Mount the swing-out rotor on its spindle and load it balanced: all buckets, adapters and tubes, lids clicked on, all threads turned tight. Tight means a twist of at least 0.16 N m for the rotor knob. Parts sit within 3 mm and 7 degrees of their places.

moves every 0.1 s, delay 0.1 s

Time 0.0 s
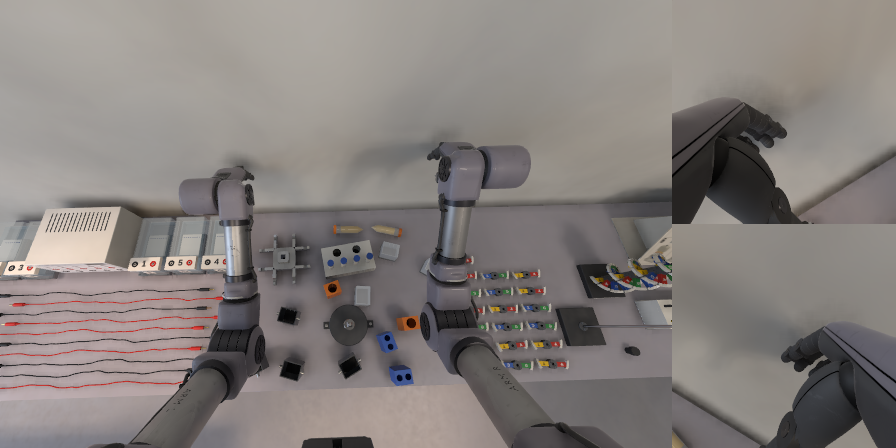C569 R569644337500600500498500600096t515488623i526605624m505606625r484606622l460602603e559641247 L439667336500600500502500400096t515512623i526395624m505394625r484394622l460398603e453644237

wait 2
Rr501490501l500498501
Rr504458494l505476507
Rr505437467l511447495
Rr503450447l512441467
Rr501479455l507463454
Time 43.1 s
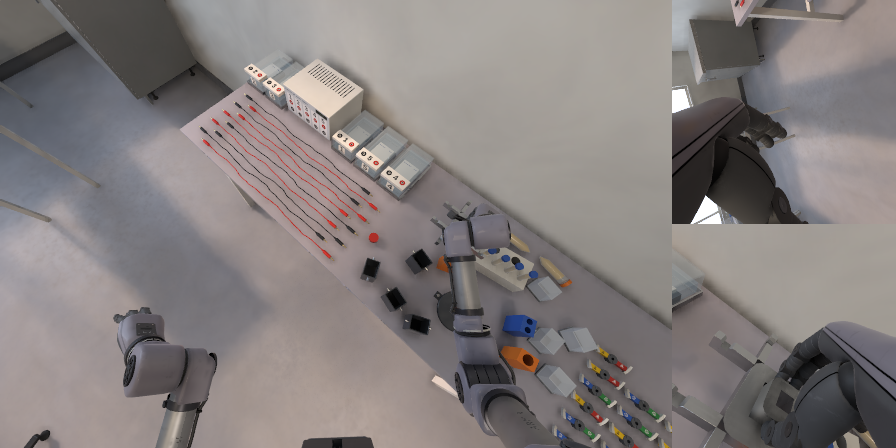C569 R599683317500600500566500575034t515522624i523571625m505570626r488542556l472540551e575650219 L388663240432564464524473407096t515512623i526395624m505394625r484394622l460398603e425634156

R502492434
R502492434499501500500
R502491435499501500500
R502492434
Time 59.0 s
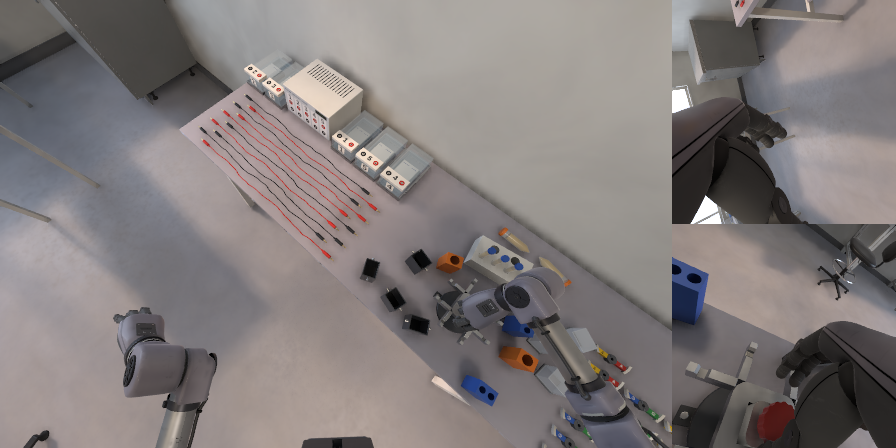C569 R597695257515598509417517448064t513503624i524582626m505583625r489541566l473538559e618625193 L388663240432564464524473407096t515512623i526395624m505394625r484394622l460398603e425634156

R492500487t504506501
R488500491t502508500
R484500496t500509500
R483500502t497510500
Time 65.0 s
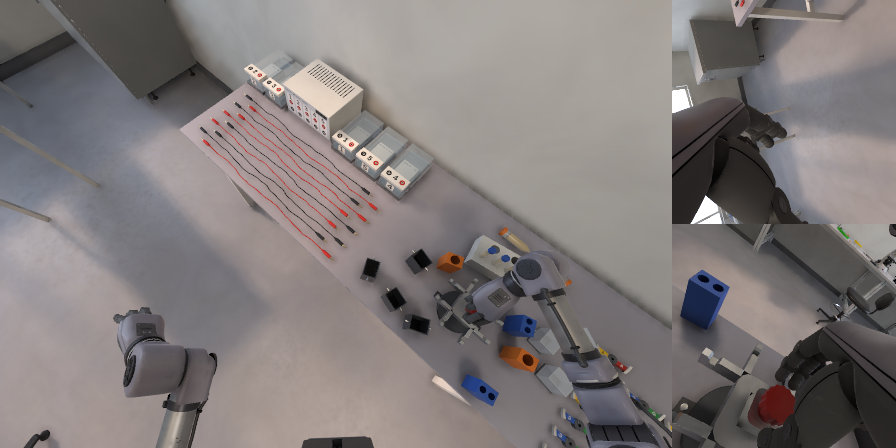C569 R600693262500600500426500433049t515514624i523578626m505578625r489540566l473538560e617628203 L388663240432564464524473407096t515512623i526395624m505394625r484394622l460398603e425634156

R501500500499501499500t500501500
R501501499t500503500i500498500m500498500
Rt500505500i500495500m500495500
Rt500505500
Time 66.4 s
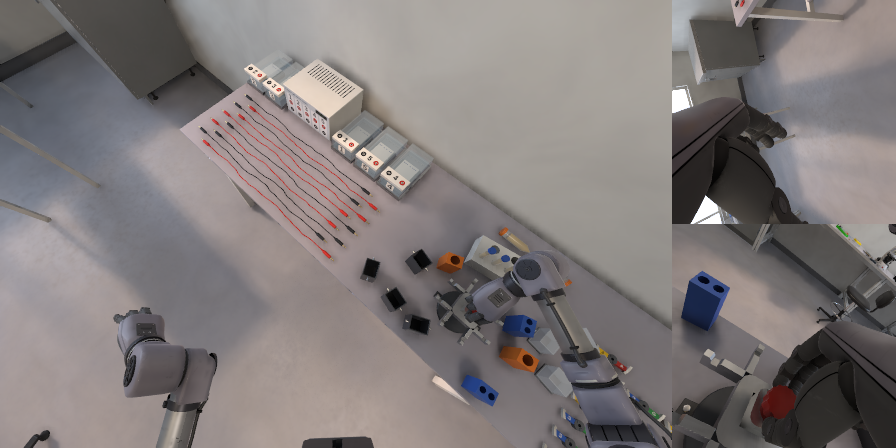C569 R601694261501600499425500434027t515525624i522567625m505568625r489540564l473538558e617628203 L388663240432564464524473407096t515512623i526395624m505394625r484394622l460398603e425634156

R499499500500509500500r500500497l500500498
R499499500501519500500r500500497l500500498
R499499501501524500500r500500497l500500498
R499499501500523500500
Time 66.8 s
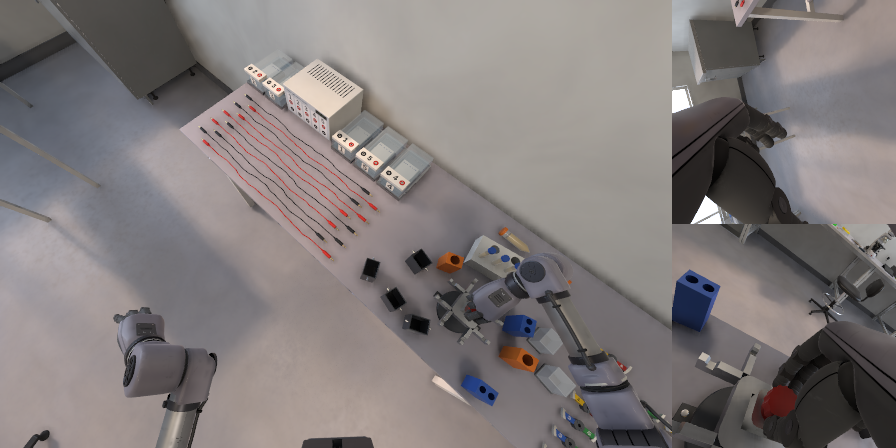C569 R601694261501600499418500443027t514525624i522566625m505568625r489540560l473538555e620624201 L388663240432564464524473407096t515512623i526395624m505394625r484394622l460398603e425634156

R499499502500514500500t507545477r500501498l500501498
hold
R499500502501501501500
Rr500501499l500501498
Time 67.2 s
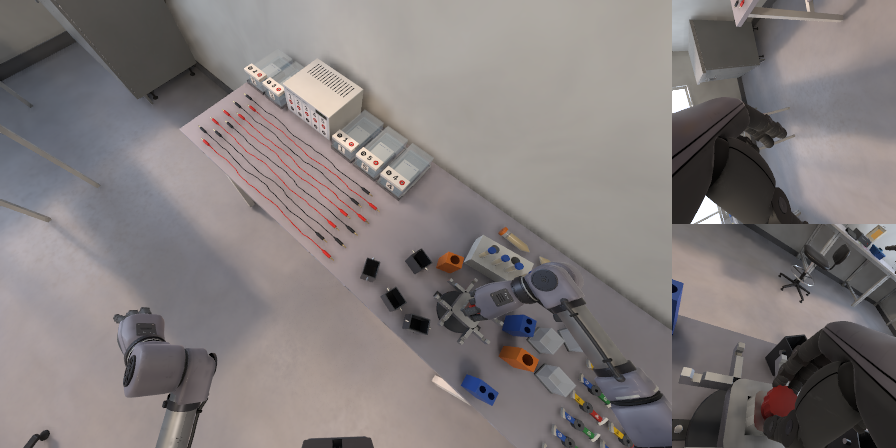C569 R601694261501600499407501463027t514526624i522567625m505568625r488541558l473539553e626618199 L388663240432564464524473407096t515512623i526395624m505394625r484394622l460398603e425634156

hold
R499499501500501500500
R500499500501510500500r500501499l500501499
R501500499501519500500
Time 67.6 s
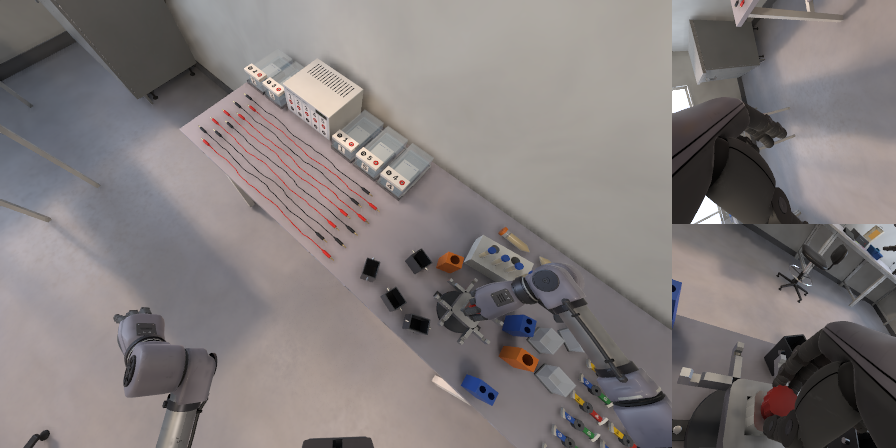C569 R601694261500600499407500464027t514526624i522567625m505568625r488542557l472540551e626617199 L388663240432564464524473407096t515512623i526395624m505394625r484394622l460398603e425634156

R501499500500515500500
R501499500
hold
hold
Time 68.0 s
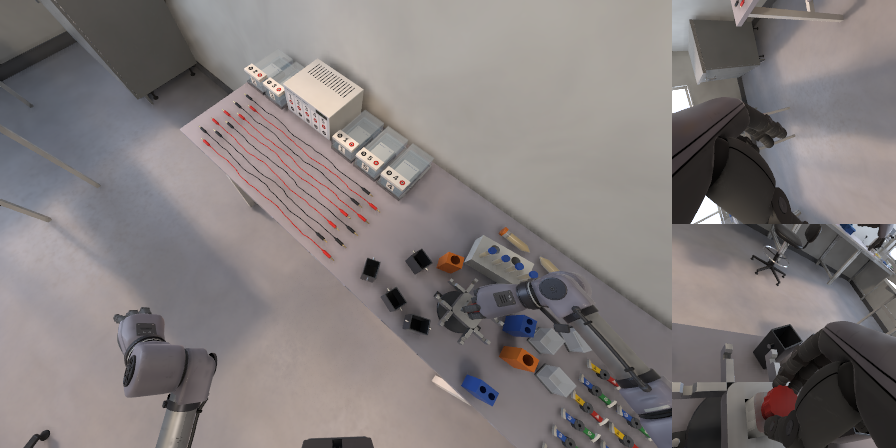C569 R601694261500600499402500481026t513526624i522567625m505569625r488543556l472540551e631610197 L388663240432564464524473407096t515512623i526395624m505394625r484394622l460398603e425634156

hold
Rt509544477i498475490
hold
hold
R502499499500511499500
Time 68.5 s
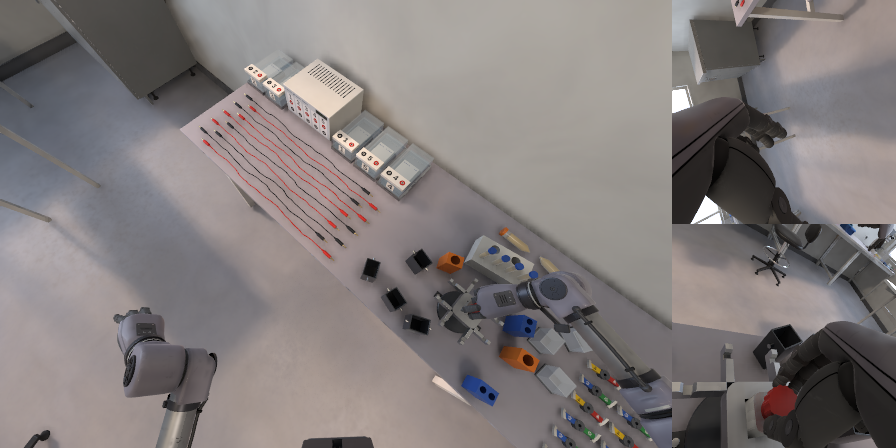C569 R601694261500600499402500481026t515526624i522567625m505568625r488543556l472540551e631610197 L388663240432564464524473407096t515512623i526395624m505394625r484394622l460398603e425634156

R502499499500520499500
R502499499500516500500
hold
R502499499
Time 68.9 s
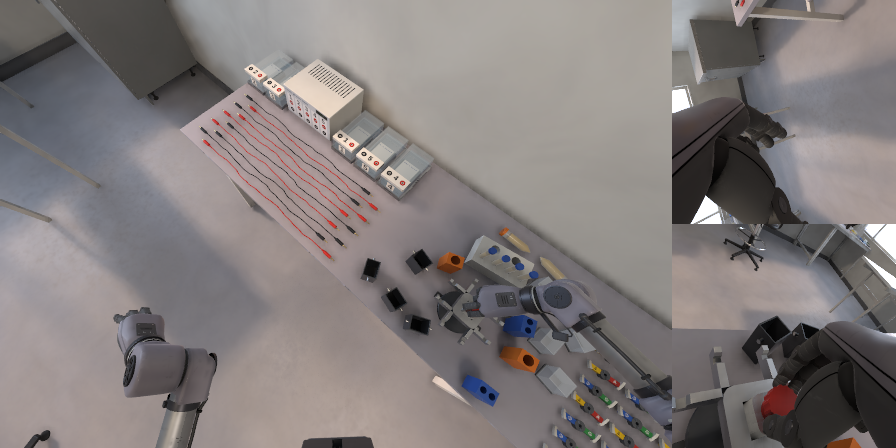C569 R601694261500600499400500499026t515526624i522567625m505569625r488543556l472540551e634603196 L388663240432564464524473407096t515512623i526395624m505394625r484394622l460398603e425634156

hold
R502499499500502499500
R502499499500511499500
R502499499500519499500
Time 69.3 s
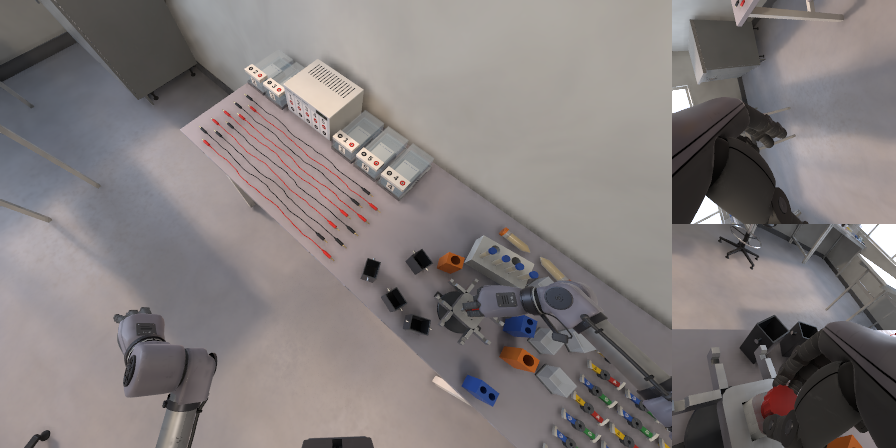C569 R601694261500600500400500501026t515526624i522567625m505569625r488543556l472540551e635602196 L388663240432564464524473407096t515512623i526395624m505394625r484394622l460398603e425634156

R502499499500515499500
R502499499500506500500
hold
hold
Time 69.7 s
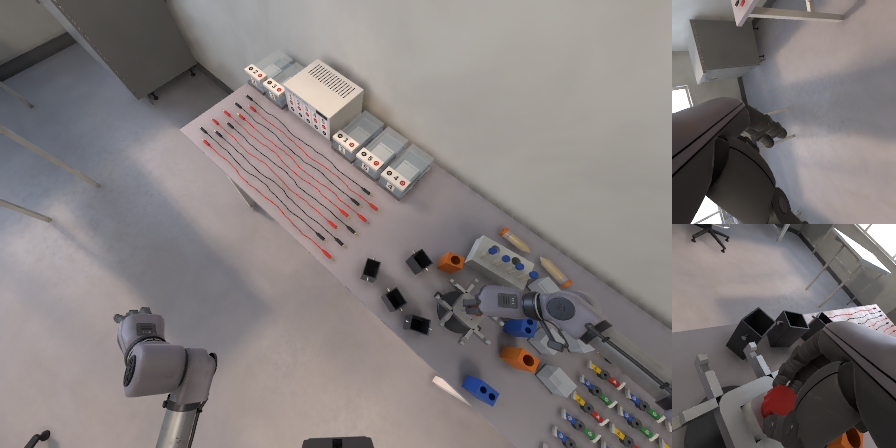C569 R601694261500600500402500519026t515526624i522567625m505569625r488543556l472540551e638596197 L388663240432564464524473407096t515512623i526395624m505394625r484394622l460398603e425634156

R502499499500511499500
R502499499500520499500
R502499499500516499500
hold
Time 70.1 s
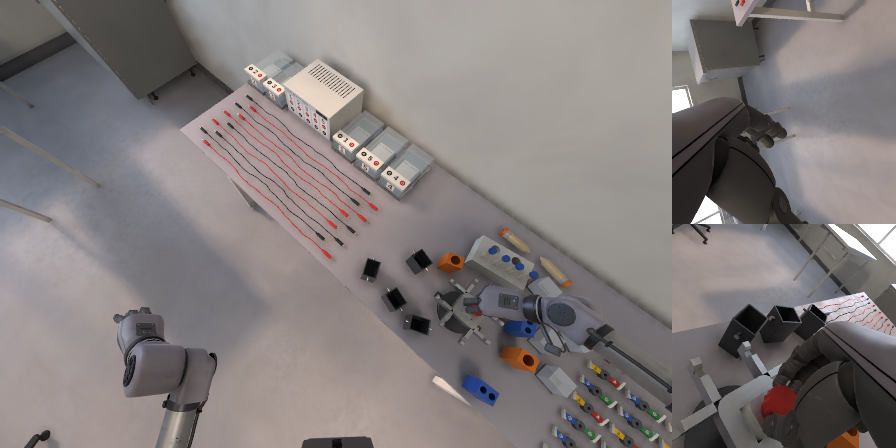C569 R601694261500600500405500532026t515526624i522567626m505569625r488543556l472540551e640591198 L388663240432564464524473407096t515512623i526395624m505394625r484394622l460398603e425634156

hold
hold
R503499499500511499500
R503499499500520499500
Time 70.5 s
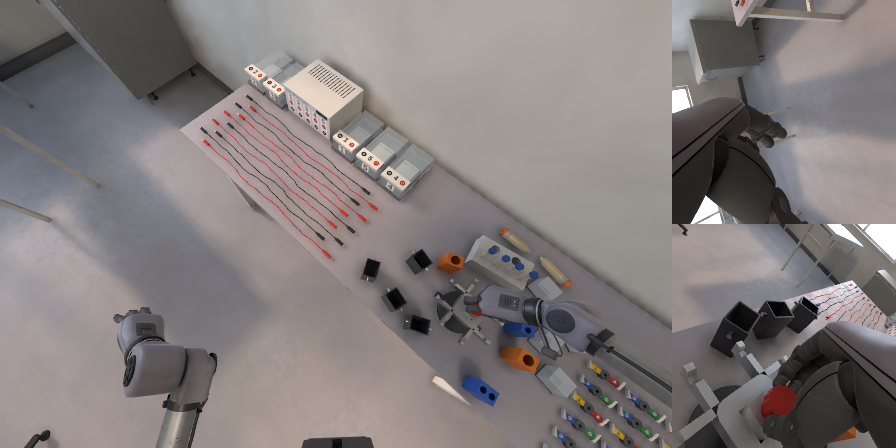C569 R600694261500600500407500537026t515526624i522567626m505569625r488543556l472540551e640589198 L388663240432564464524473407096t515512623i526395624m505394625r484394622l460398603e425634156

R502499499500516500500
R502499499500507500500t508543479m500474488
hold
hold
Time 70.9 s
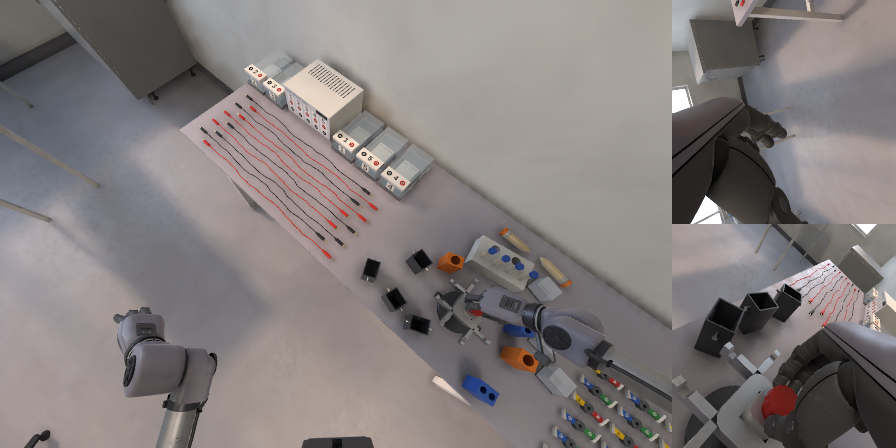C569 R600694261500600500416500554026t514527624i522567626m505569626r488543556l472540551e641584199 L388663240432564464524473407096t515512623i526395624m505394625r484394622l460398603e425634156

R503499499499506499500
R503499499499512499500
R502499499500514499500
R502499499500513500500
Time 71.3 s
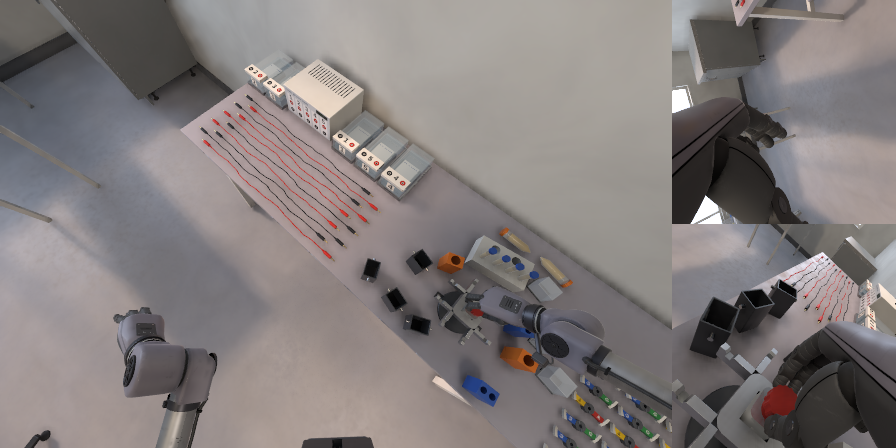C569 R600694261500600500420501560026t514527624i522567626m505569626r488543556l472540551e641584198 L388663240432564464524473407096t515512623i526395624m505394625r484394622l460398603e425634156

R502499500500509500500
hold
hold
Rt511543479m500473487
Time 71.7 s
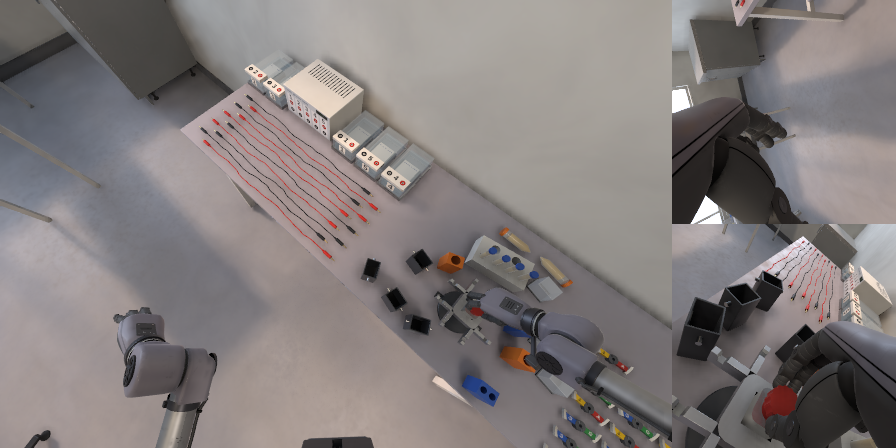C569 R600694261500600500428500569026t513527624i522567625m505570626r488543556l472540551e640586193 L388663240432564464524473407096t515512623i526395624m505394625r484394622l460398603e425634156

R503499500500502499500
R502500499500506499500
R502500499500511500500
R502500499500514500500
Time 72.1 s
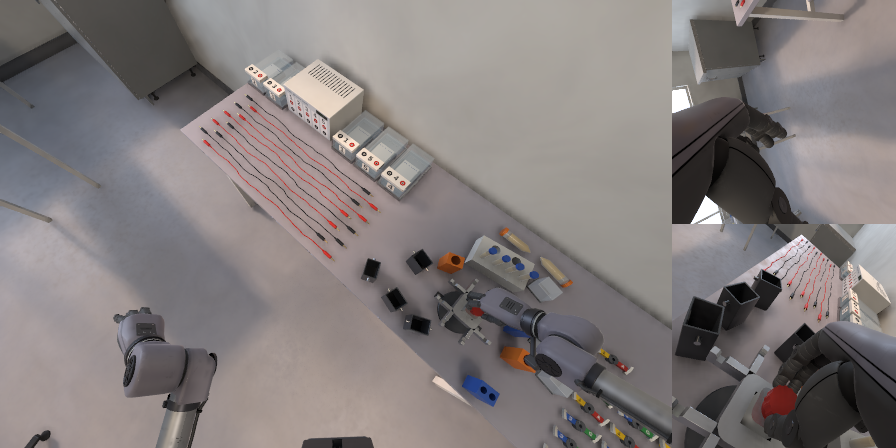C569 R600694261501600500430500571026t514527624i522567626m505570626r488543556l472540551e639588191 L388663240432564464524473407096t515512623i526395624m505394625r484394622l460398603e425634156

R502500499500514499500
R502500499500510499500
hold
hold
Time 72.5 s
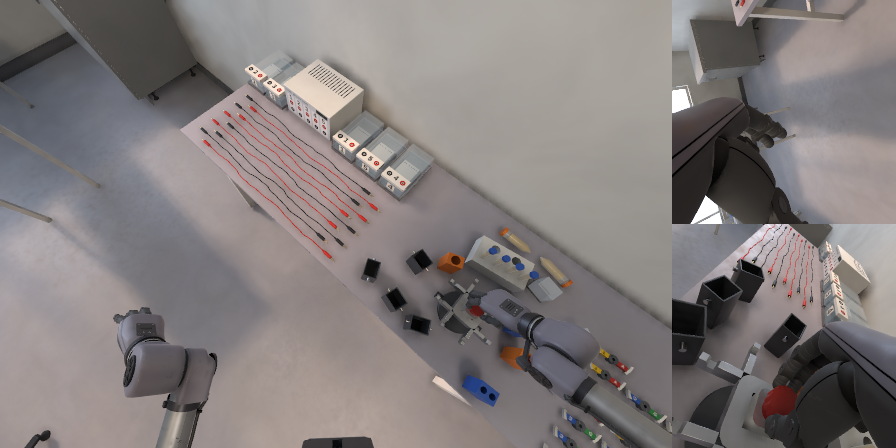C569 R600694261501600500442500581026t513527624i522567625m505570626r488543556l472540551e636593183 L388663240432564464524473407096t515512623i526395624m505394625r484394622l460398603e425634156

R502500499499507500500
R502500499499512500500
R502500499500515499500t512543479m500472486
R503500500500514499500
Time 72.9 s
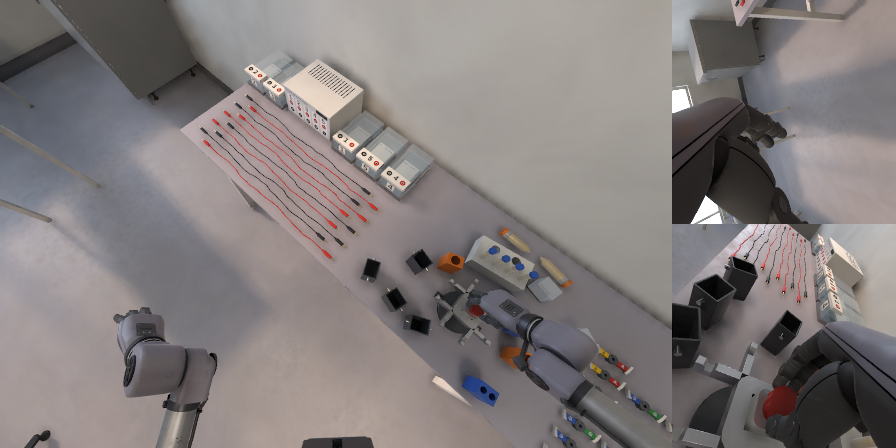C569 R600694260500600500448500585026t512527624i522567625m505570626r488543556l472540551e634595180 L388663240432564464524473407096t515512623i526395624m505394625r484394622l460398603e425634156

R503500500500511499500
hold
Rt500534482m500470484
Rt494522487i498480492m500474488
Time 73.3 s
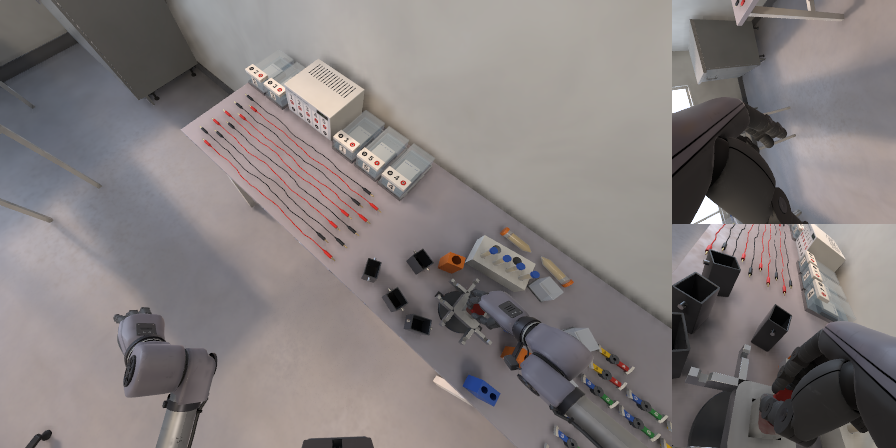C569 R598694261500600500459500591001t527548617i522560624m505568625r488543556l472540551e630599175 L388663240432563464524473407096t515512623i526395624m505394625r484394622l460398603e426634156

R509499496t495515491i498479491m500475488
R510494497t494504498i499488496m500483493r500499502l500499502
R510491497t492480507i501505500m500500498r500498506l501497505
R511499497t490463509i502516501m500511499r500498507l500499506
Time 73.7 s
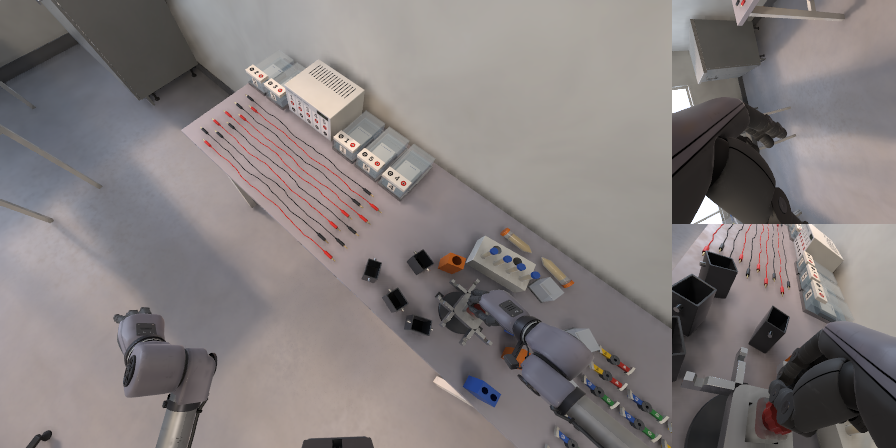C569 R599692261500600501459499591000t525554615i522560625m505566626r488542556l472540551e631597176 L388663240432563464524473407096t515512623i526395624m505394625r484394622l460398603e426634156

R511509497t492479509i500503501m500500501r500499508l500499507
R507511499t496499503i500503501m500501500
R507511497t496498503i500501500m500501500
Rt494499503
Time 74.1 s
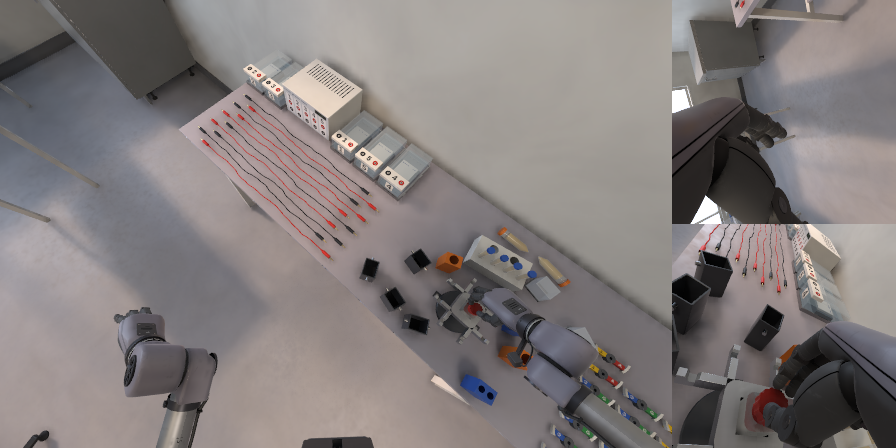C569 R601691262500600500460500591017t521535622i522568625m505568626r489540566l473538559e633595179 L389664240432564464524473407096t515512623i526395624m505394625r484394622l460398603e425634156

Rm500502500
Rt494497502
Rt494498501
hold
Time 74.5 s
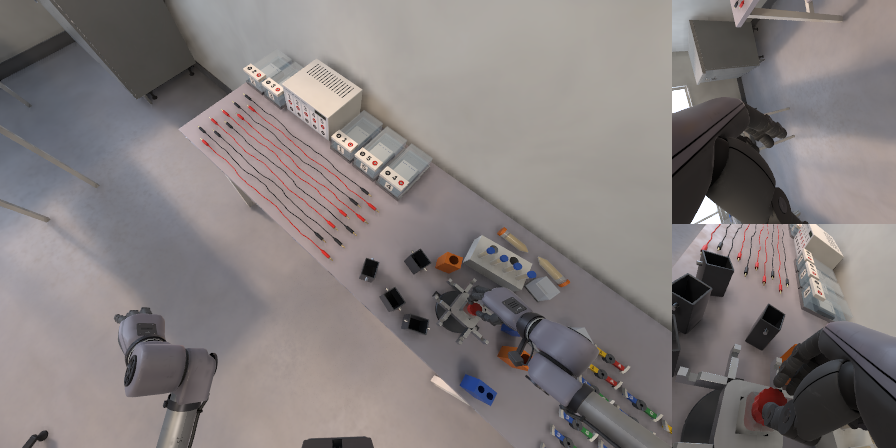C569 R600691262500600498459502591020t521536623i523570625m505571625r489540566l473538560e634594180 L389664240432564464524473407096t515512623i526395624m505394625r484394622l460398603e425634156

Rt494497502
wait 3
Rt494495502
Rt496509497i499492498m500492497r500500498l500500499
Rt499526489i499483495m500484494r500500497l500500497
R505512497502501499500t501537480i498478492m500479491r500500497
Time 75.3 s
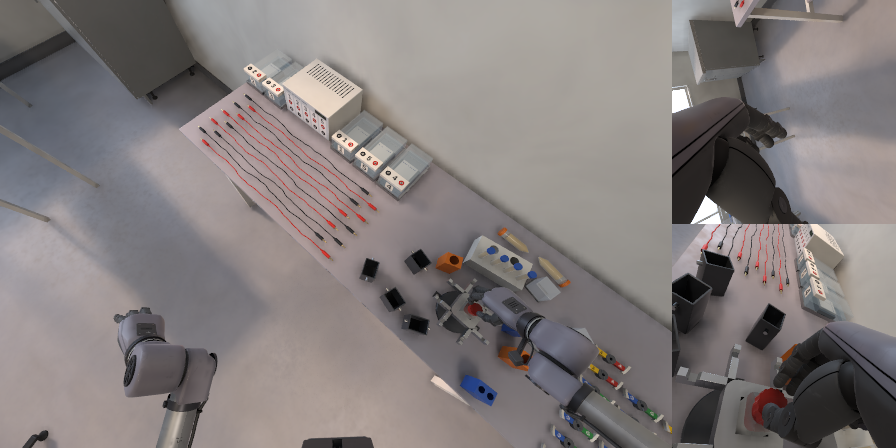C569 R601691262500600498459502591018t521535622i522568625m505569624r489540566l473538560e634594180 L389664240432564464524473407096t515512623i526395624m505394625r484394622l460398603e425634156

R505511497502503499500m500482492r500500497l500500498
R508508492500511498500t502515490i499488496m500489495r500500497l500500498
R507508492499519498500t502514491i499488497r500500497l500500498
R507508492498525498500r500500497l500500498
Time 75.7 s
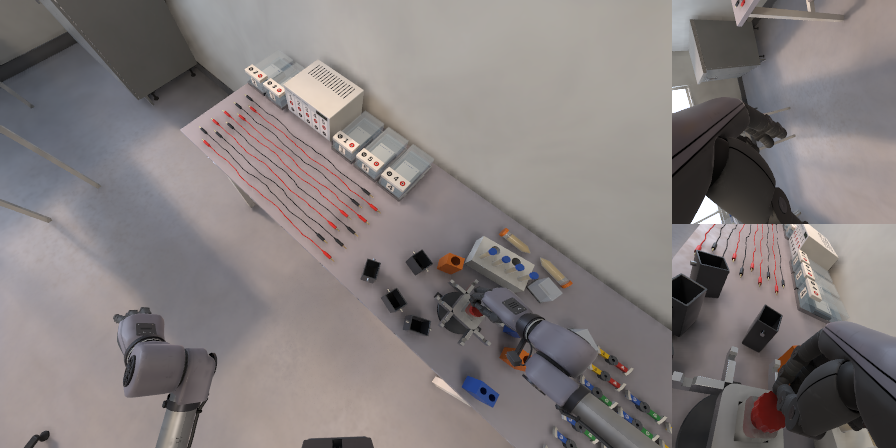C569 R600692263499600501464499593000t517555614i522560621m505561622r489540562l473538556e631597176 L388663240432564464524473407096t515512623i526395624m505394625r484394622l460398603e425634156

R507507492498524498500t503513491i499487496r500501497l500500498
R506507492498517498500t503515492i499483495m500485495r500501497l500501498
Rt502510496i499486497m500488496r500501497l500501498
Rt501503499i499491498m500492498l500501498
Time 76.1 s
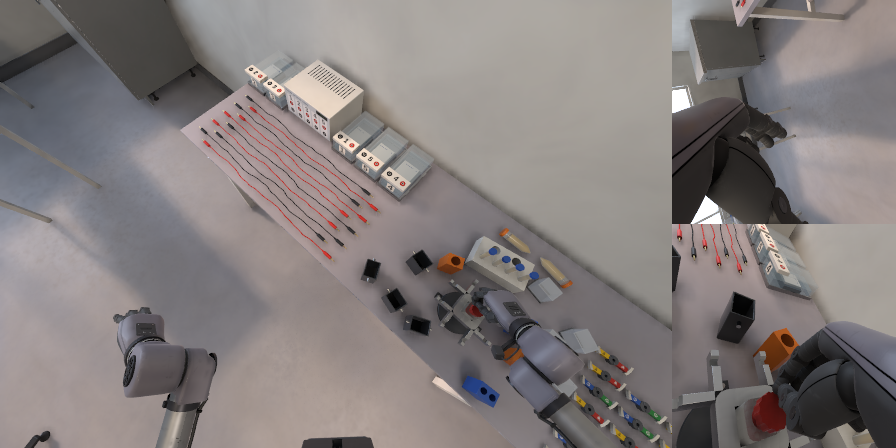C569 R601692263500600501492499600000t517556615i522560622m505560622r488541558l473538554e623606168 L388663240432564464524473407096t515512623i526395624m505394625r484394622l460398603e425634156

Rt500496502i500495500m500496499r500501498l500501498
Rt499489504i500499501m500500501r500501498l500501498
Rt499482506i500503502m500504502r500501498l500501498
Rt499487505i500502501m500502501r500501500l500501499
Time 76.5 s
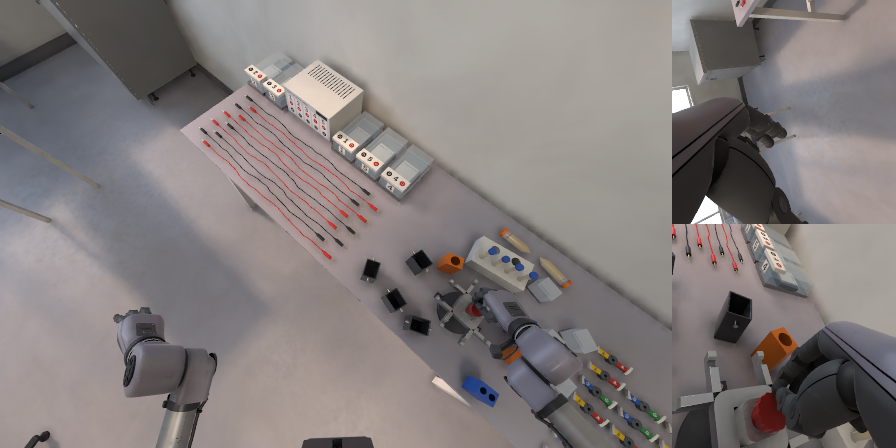C569 R601692263500600501493499600000t516552617i522561624m505560623r488542555l472540551e622606168 L388663240432564464524473407096t515512623i526395624m505394625r484394622l460398603e425634156

Rt499486505i500503501m500503501r500500502l500500501
Rt498477506i501509501m500508501r500498507l500499504
Rt498468507i501513501m500514501l501497506
R504507494t497465507i501511499m500513500r500497507l501498506
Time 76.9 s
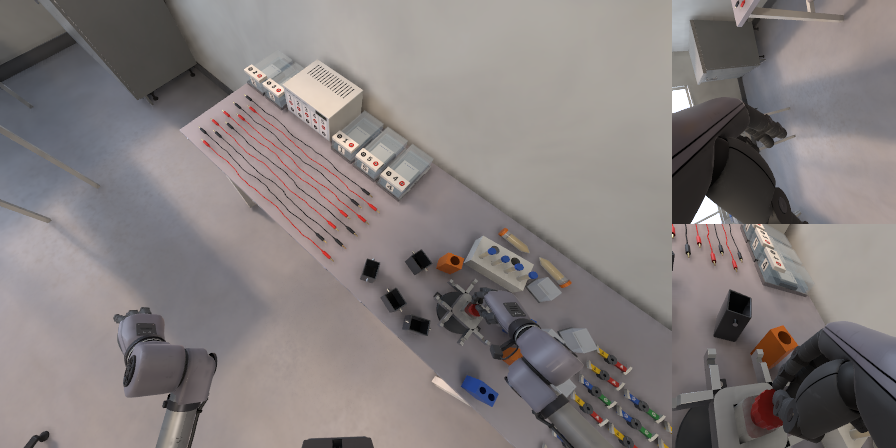C569 R601692262500600501493499600002t518549617i522567626m505566625r488542557l472540552e622606168 L388663240432564464524473407096t515512623i526395624m505394625r484394622l460398603e425634156

Rt496460507i501507499m500508500r500499506l500499505
Rt495458506l500500504
Rt495457504i500501500l500500502
Rt494455503
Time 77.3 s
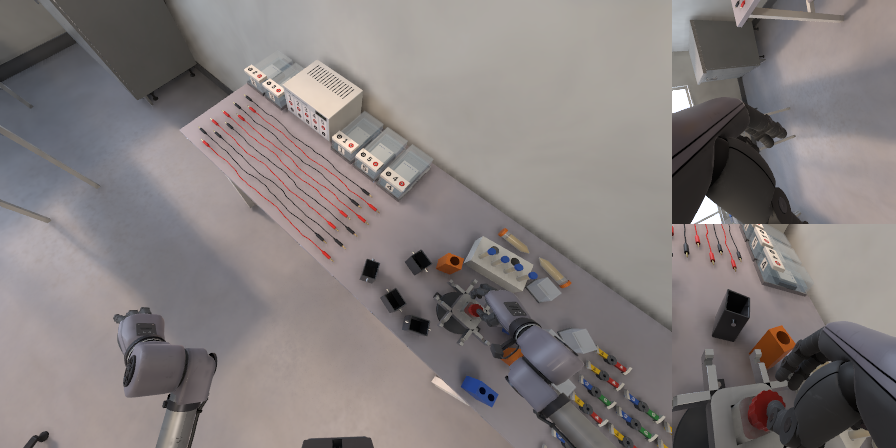C569 R601691263500600500493500600027t518536619i523578625m505578625r489540565l473538559e623606169 L388663240432564464524473407096t515512623i526395624m505394625r484394622l460398603e425634156

Rt495457501
R503511490499500499500t495461500
R503514487499487499500t495463498
R499508494500469500500t500503501
